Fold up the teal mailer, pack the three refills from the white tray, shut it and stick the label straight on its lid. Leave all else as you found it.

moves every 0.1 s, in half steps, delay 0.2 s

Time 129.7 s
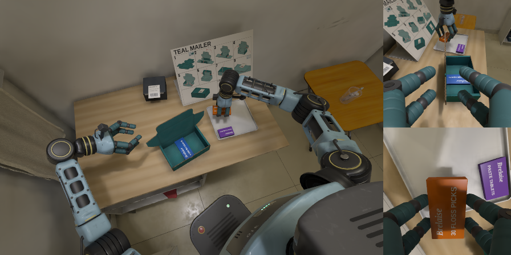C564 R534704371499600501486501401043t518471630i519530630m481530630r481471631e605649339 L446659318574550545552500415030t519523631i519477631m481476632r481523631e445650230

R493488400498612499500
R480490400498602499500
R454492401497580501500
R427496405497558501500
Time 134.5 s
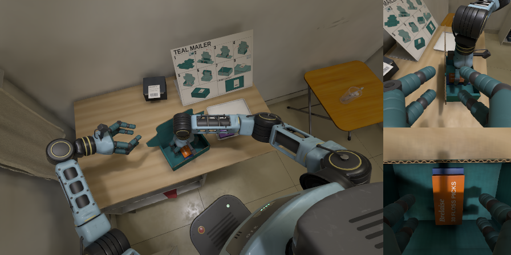C564 R491708330499600501415500447083t518451631i519549631m481550631r481450631e569659329 L446659318574550545552500415030t519523631i519477631m481476632r481523631e445650230

R643478557499514497500
R648492560499522497500
R649500565499528497500
R649504565499532497500
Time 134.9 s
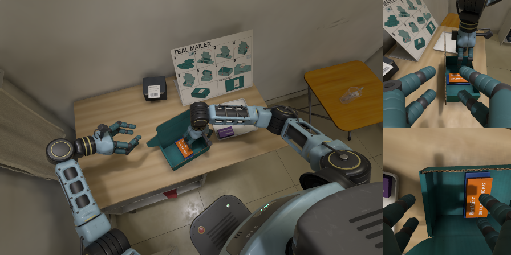C564 R510702337499600501413499450083t518451631i519549631m481550631r481450631e589658335 L446659318574550545552500415030t519523631i519477631m481476632r481523631e445650230

R650504567501534498500
R643504563501532498500
R605502545501524498500
hold
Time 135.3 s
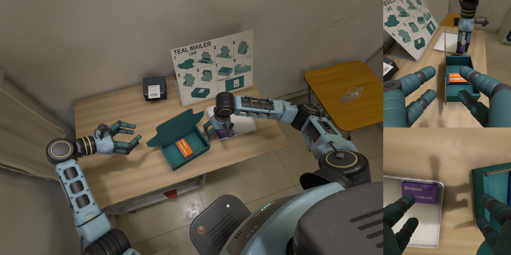C564 R533703347499600500406499466083t518451631i519549631m481550631r481450631e612654335 L446659318574550545552500415030t519523631i519477631m481476632r481523631e445650230

hold
hold
hold
hold
